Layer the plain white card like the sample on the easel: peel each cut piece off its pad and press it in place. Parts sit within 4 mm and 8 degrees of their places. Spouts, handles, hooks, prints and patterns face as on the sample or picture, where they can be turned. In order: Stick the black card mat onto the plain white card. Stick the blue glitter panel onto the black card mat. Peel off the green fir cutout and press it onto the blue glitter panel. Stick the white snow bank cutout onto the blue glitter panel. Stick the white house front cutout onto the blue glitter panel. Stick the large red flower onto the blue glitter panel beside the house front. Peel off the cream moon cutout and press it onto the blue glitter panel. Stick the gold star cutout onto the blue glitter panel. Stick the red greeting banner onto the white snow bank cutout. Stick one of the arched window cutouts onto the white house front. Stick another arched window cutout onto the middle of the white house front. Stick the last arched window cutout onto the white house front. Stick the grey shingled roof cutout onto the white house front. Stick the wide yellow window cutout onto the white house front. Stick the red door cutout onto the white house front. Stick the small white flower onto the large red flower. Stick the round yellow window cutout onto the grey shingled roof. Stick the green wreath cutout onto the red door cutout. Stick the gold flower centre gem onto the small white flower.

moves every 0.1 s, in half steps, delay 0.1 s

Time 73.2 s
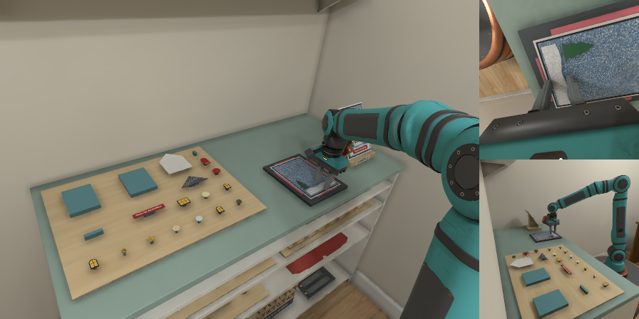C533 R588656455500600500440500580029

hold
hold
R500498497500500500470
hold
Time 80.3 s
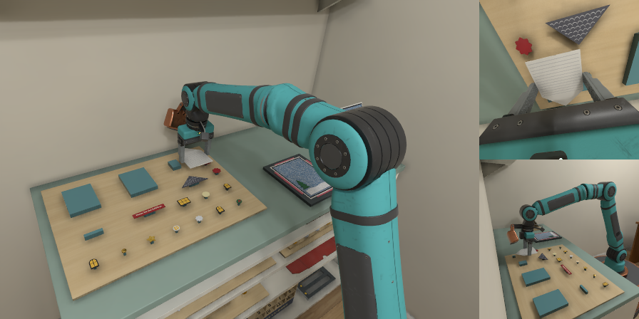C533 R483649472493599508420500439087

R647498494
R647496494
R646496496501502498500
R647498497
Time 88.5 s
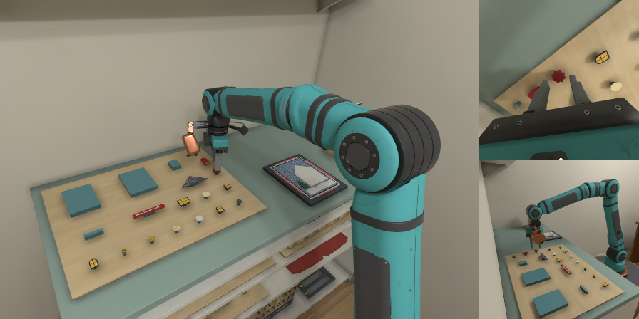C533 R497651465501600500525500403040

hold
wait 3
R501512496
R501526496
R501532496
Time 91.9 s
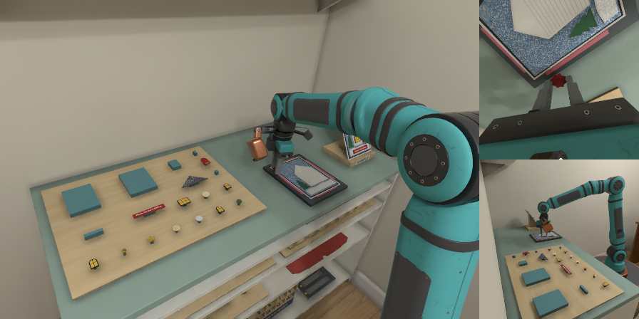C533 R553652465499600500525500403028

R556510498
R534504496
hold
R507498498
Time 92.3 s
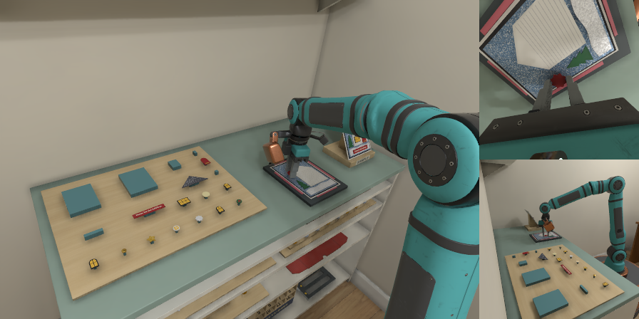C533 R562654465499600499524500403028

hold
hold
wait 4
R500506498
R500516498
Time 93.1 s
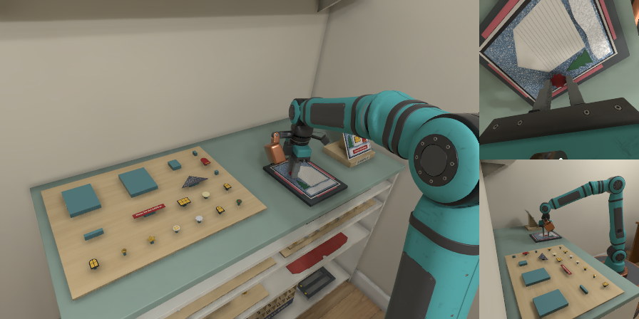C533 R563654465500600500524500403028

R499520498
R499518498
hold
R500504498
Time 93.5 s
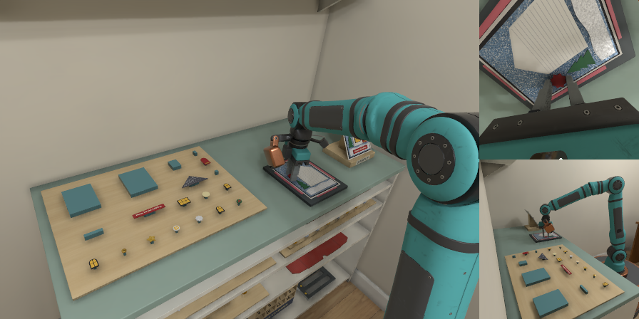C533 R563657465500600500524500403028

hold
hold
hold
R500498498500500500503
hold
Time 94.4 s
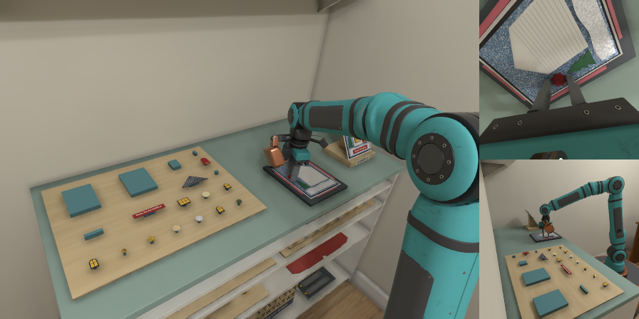C533 R563657465500600499524499403031

hold
hold
R502496499
R502496499502500500469
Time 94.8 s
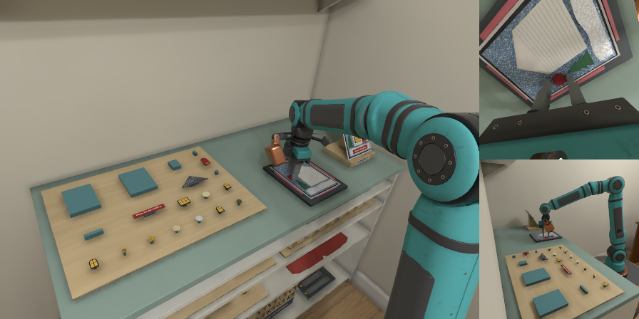C533 R563655466500600499524499403031

hold
hold
hold
hold
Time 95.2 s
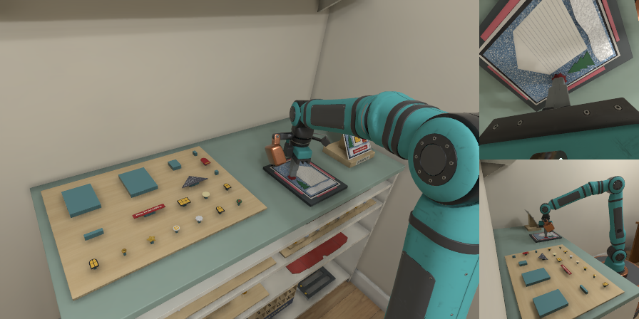C533 R563655466500600500524500403000

hold
R500502498
R500510498
R500514498
hold
R500504498
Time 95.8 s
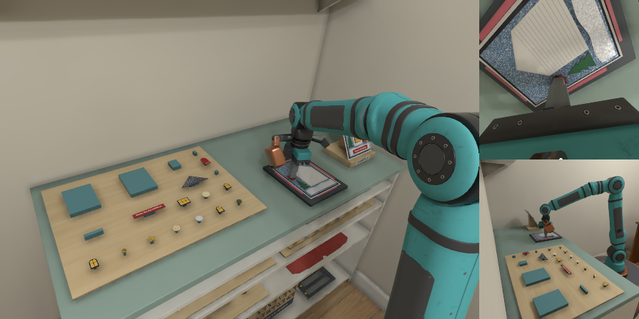C533 R563657466500600500524500403000

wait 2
R500494498
R499486496
R489466493500498500500
R477450486500494500536
R453448476500490500500
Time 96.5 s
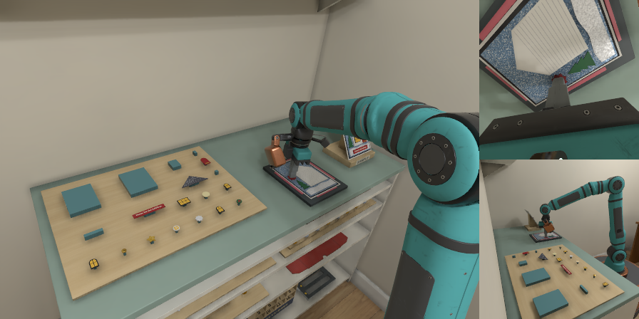C533 R563655465500600500525500403000

R429460465500486500500
R403476454500484500500
R387488445500482500500
R378496441500482500500
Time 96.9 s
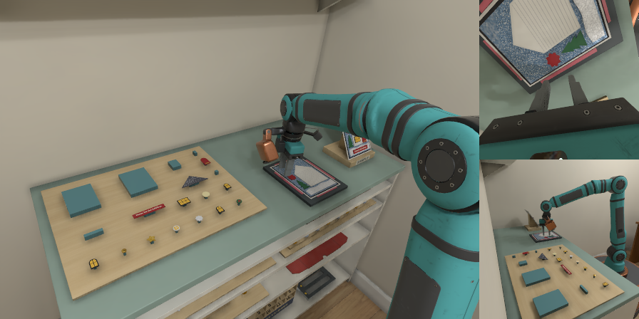C533 R551649460500600500532500405036

R375496439500482500500
R375496440500482500500
R375496440499482502500
R375498441499482502500
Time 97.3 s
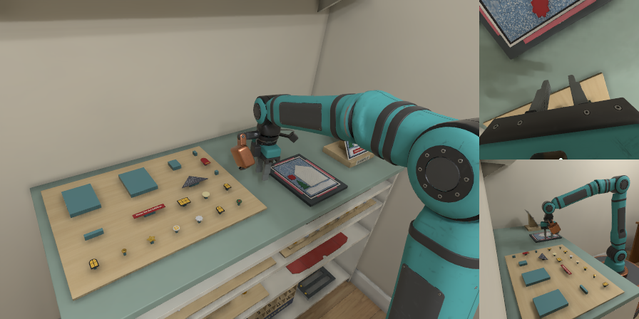C533 R530649450501600500542500409036

R373500441499482502500
R373502441499482502500
R375504440502482501500
R386506445502482501500
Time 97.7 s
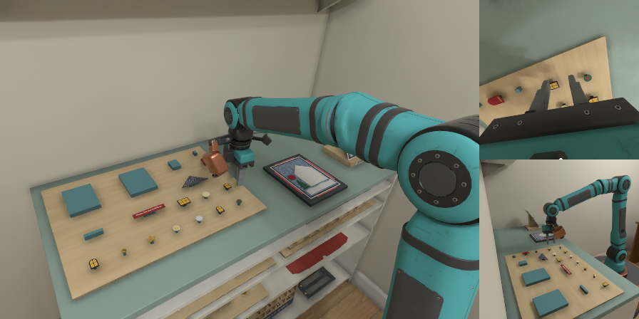C533 R512649442501600500550500413036

R401508452501482503500
R425506464499486502500
R449504475499488502500
R472500485
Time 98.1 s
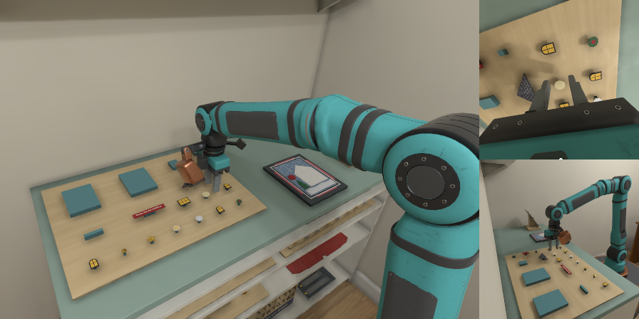C533 R494651434500600500559500419036

R485498489
hold
hold
hold
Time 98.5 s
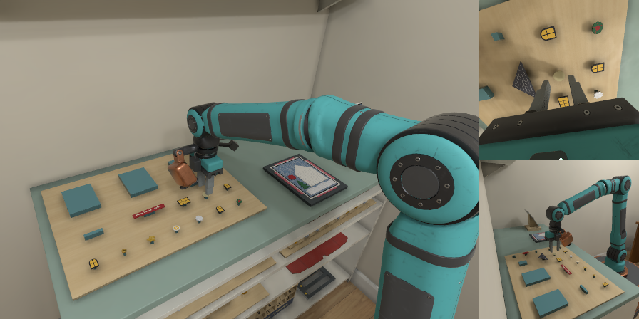C533 R491651432500600500560500420036

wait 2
R503512500
R504526501
R504532501
R503528500
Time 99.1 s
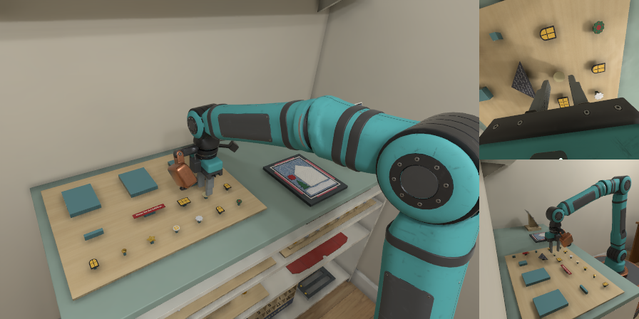C533 R491653433500600500560500420036

hold
R501506498
R501500498
hold
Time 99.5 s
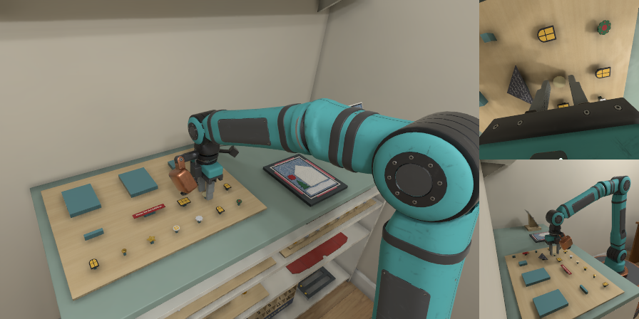C533 R491656433500600500560500420036

hold
hold
R500496497500500500486
hold
hold
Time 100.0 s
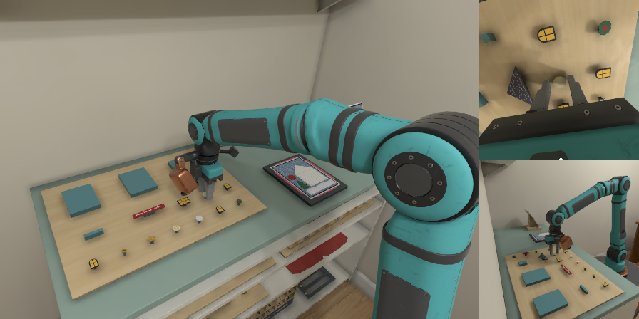C533 R491657433500600500560500420024

R501498498500500500497
R501494498
R501488498
R506476502
R515462506
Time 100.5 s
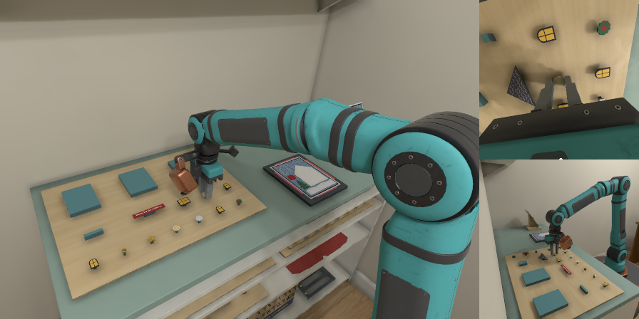C533 R491656433500600500560500420023

R533456520
R555460534
R577472551
R596484565
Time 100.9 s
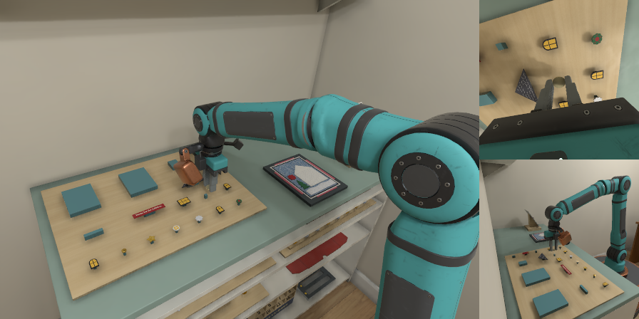C533 R497650437500600500560500420023

R605492573
R613496576
R613498576501502498500
R614498578
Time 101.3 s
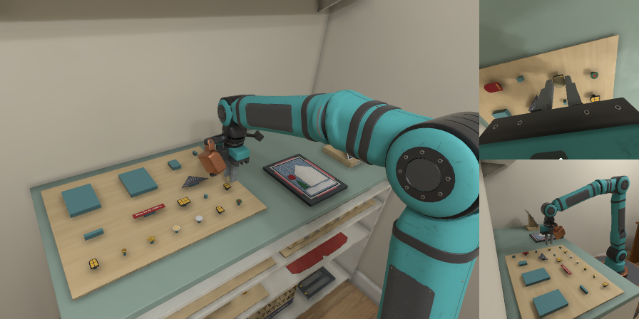C533 R512649447500600500561500420023

R615500577
R615502577
R615506577
R615510576
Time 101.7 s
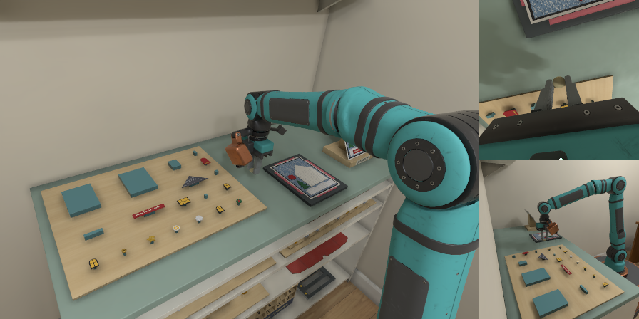C533 R533649462500600500560500420023

R608516573
R596520565
R578518553
R557512538
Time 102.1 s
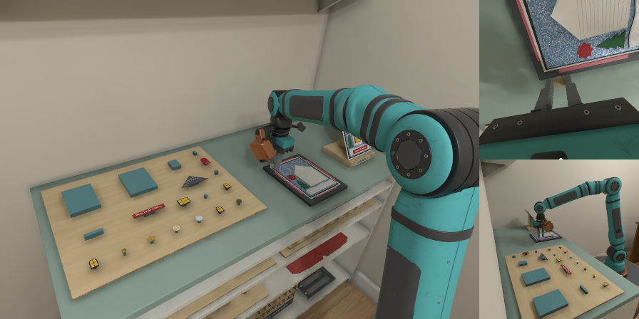C533 R548652473500600500560500420023

R538508523
R520504510
hold
hold
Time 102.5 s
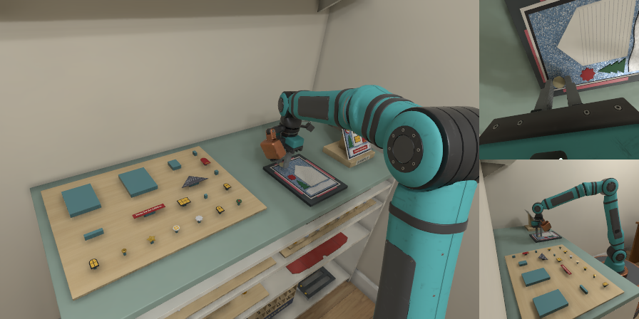C533 R556654478500600500560500420023

R501496498
hold
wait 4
R500508497
R501518496
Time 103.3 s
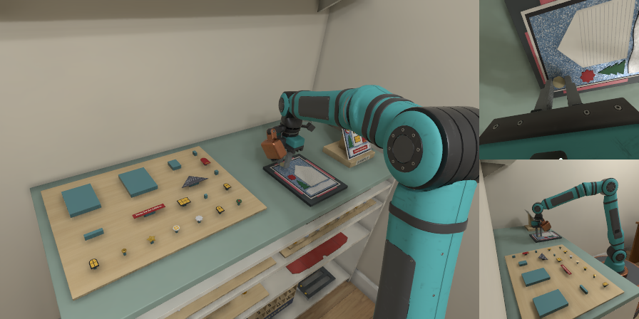C533 R556654478500600500560500420023

R501522496
R501518496
R500510497
hold
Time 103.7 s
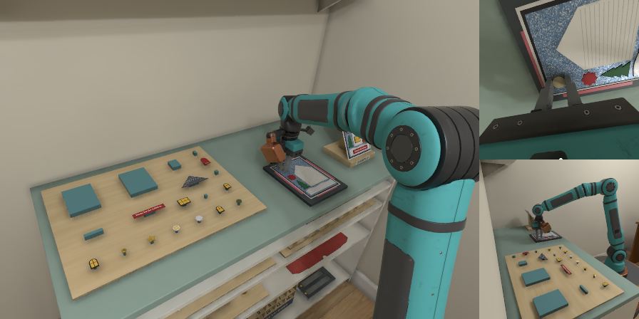C533 R556658478500600500560500420023

hold
hold
R501498498500500500503
hold
R501494498
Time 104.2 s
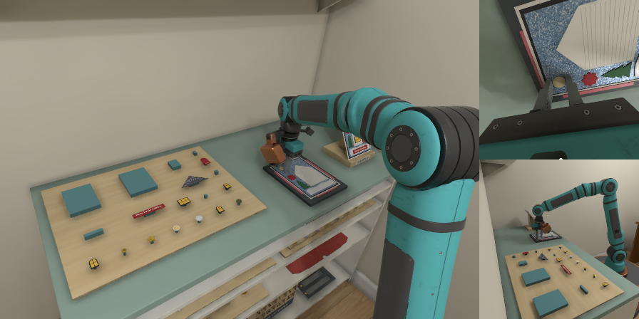C533 R556658478500600500560500420026

R500484497
R500480497
R500482497
hold
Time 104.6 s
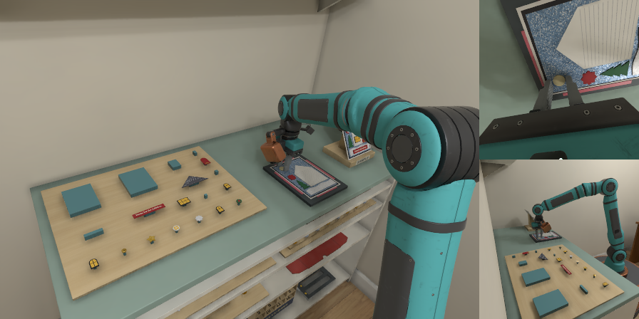C533 R556656478500600500560500420026

hold
R501496498500500500474
hold
hold
hold
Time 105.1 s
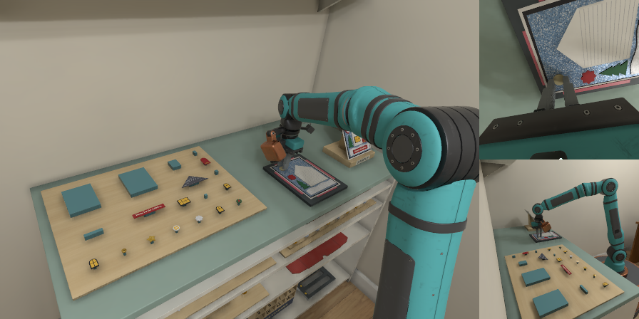C533 R556655478500600500560500420005

R501500498
R501506498
R501514498
R500512497
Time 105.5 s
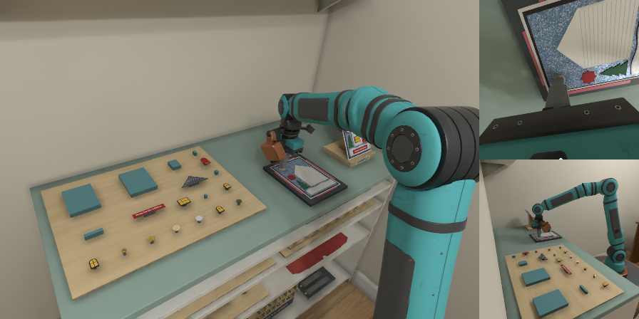C533 R556656478500600500560500420000

hold
R500502497
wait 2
R500494497
R500486497
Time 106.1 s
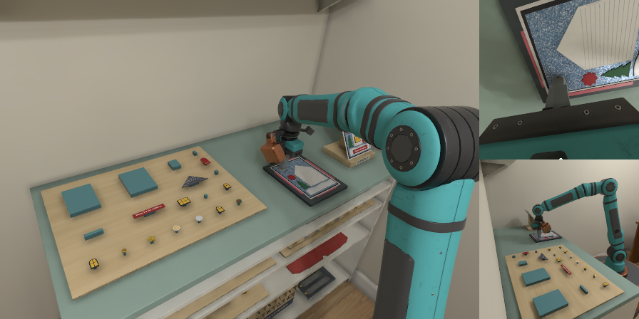C533 R556657478501600500560500420000

R493466490
R481450478502500501534
R461448459
R441460439
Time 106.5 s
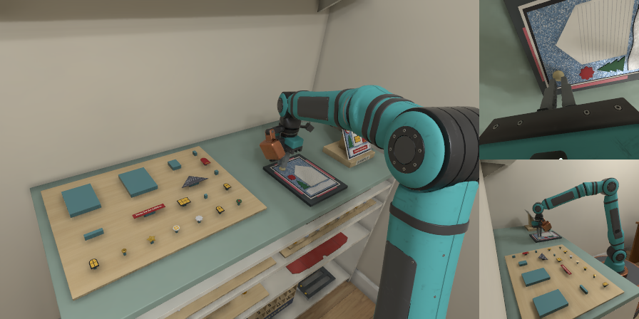C533 R554652476500600500560500420020

R420478420
R408488406
R399494398
R397496394
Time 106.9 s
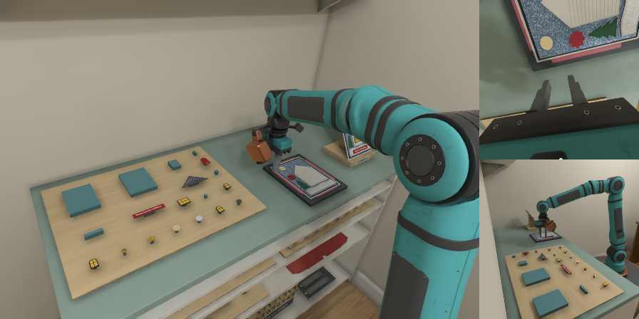C533 R539649462500600501560500420034

R397498394
R396496396
R396498396
R396496396
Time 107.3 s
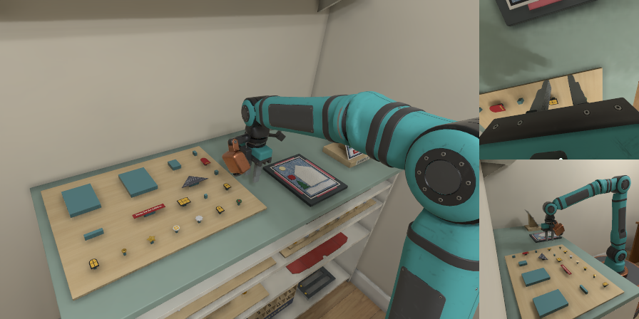C533 R524649447501600501560500420034

R397498394
R397498394
R397498394
R397498394
